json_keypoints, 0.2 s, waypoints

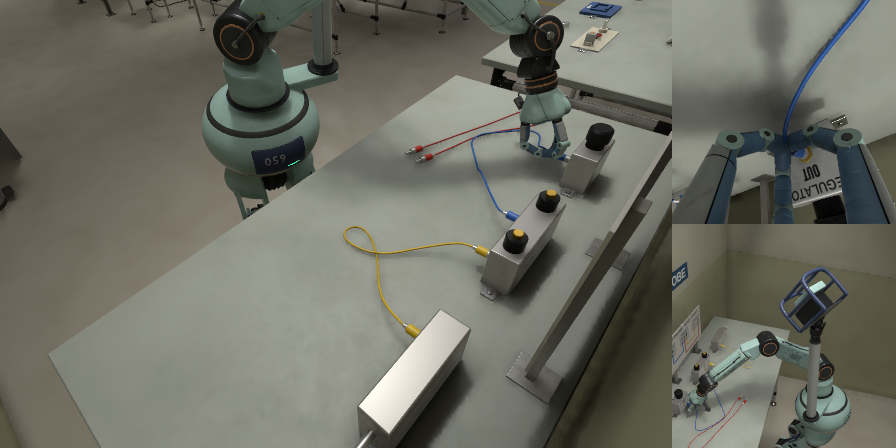R 476 494 890, 42 10 -90, 60 72 35, 0, tips 0 -1 130, 9 6 131, -8 3 130. Camera 941 -205 1430, -66 26 -71, 42 90 -6
{"arm": {"points": [426.2, 482.7, 998.1, 470.2, 487.1, 886.0, 482.1, 501.4, 893.1], "thumb": [0.0, -0.9, 130.0], "index": [8.5, 6.3, 130.5], "middle": [-7.9, 3.1, 129.9]}}

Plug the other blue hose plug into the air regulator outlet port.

{"arm": {"points": [435.3, 488.1, 994.9, 472.8, 485.9, 879.2, 496.4, 513.9, 893.0], "thumb": [0.0, 18.1, 114.0], "index": [-15.3, -8.5, 105.6], "middle": [15.1, -8.8, 106.1]}}
